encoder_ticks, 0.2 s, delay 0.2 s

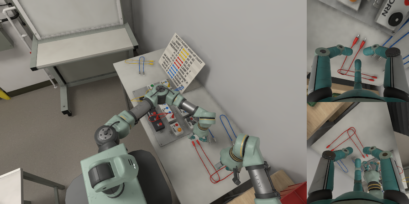R joints 106 24 -85 95 -118 124 92, 484 -88 258, 0 0 -100, -46 89 0, 30, tips 0 -23 147, 20 12 147, -20 12 146. L joints 85 28 -86 93 -131 112 81, 526 124 84, 0 0 -100, 60 80 0, 29, tips 0 22 133, 19 -11 133, -20 -11 133. Torso joints 329. Base. Camera 109 -132 1044, 24 52 -82, 91 -42 0
3258,2324,1079,3131,711,3464,3095,30,0,-23,147,20,12,147,-20,12,146,3018,2368,1069,3107,559,3324,2969,29,0,22,133,19,-11,133,-20,-11,133,329,0,0,2048

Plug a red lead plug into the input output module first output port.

3258,2324,1079,3131,711,3464,3096,29,0,-23,147,19,12,146,-20,12,147,2920,2357,1054,3074,512,3238,2999,29,0,22,133,19,-11,133,-20,-11,132,329,0,0,2048
